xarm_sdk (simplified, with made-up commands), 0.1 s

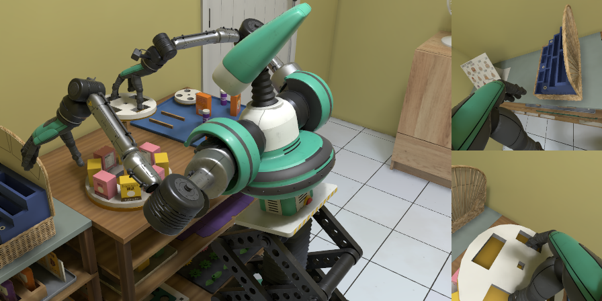R 522 104 1053, -2 27 -96, 100 7 0, 85, tips 15 -3 125, 23 97 126, 6 98 125, -10 42 56, -22 42 51. L 360 491 1087, -1 0 -100, -81 -59 1, 96, tips 15 12 123, 21 -106 124, 4 -106 125, -13 -107 122, -28 -104 102. Base. Camera -585 1079 1753, 51 -69 -52, -80 -60 2
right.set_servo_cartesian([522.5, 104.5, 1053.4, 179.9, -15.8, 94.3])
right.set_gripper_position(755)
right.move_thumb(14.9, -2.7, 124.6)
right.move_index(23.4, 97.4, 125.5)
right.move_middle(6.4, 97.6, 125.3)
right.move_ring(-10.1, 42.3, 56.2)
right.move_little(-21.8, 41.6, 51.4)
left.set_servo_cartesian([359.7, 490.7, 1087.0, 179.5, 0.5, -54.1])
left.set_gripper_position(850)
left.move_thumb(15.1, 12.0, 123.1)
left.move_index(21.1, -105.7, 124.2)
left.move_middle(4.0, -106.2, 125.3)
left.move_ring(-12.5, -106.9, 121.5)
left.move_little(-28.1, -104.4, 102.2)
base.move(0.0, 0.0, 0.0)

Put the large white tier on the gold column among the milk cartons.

right.set_servo_cartesian([511.5, 125.6, 1045.4, 179.8, -16.0, 94.4])
right.set_gripper_position(621)
right.move_thumb(15.9, 29.3, 124.1)
right.move_index(22.9, 82.1, 127.2)
right.move_middle(5.7, 83.5, 125.1)
right.move_ring(-10.2, 42.5, 55.8)
right.move_little(-21.4, 41.6, 51.5)
left.set_servo_cartesian([359.4, 490.3, 1087.5, 179.5, 0.4, -54.1])
base.move(0.2, -0.1, 0.0)
